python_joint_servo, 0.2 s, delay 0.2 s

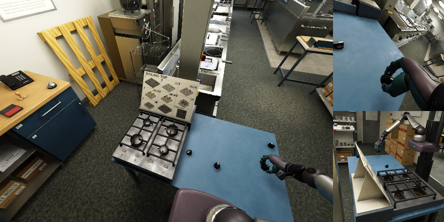R joints 86 67 51 101 -25 22 -64, 447 -266 123, 0 0 -100, 91 42 0, 28, tips 16 24 124, 24 66 125, 6 68 125, -10 41 58, -22 41 52. Torso joints 823. Base. Camera 15 179 887, 62 23 -75, 35 -94 0
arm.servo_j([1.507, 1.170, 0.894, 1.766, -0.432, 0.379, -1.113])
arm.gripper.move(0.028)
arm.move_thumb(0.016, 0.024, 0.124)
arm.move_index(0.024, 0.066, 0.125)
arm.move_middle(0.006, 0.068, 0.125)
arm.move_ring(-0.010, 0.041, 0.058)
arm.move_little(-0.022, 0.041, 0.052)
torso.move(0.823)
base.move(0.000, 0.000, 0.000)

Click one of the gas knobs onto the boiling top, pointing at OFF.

arm.servo_j([1.473, 1.032, 0.916, 2.067, -0.440, 0.244, -1.073])
arm.gripper.move(0.013)
arm.move_thumb(0.017, 0.048, 0.117)
arm.move_index(0.023, 0.055, 0.122)
arm.move_middle(0.006, 0.055, 0.120)
arm.move_ring(-0.011, 0.042, 0.057)
arm.move_little(-0.021, 0.041, 0.052)
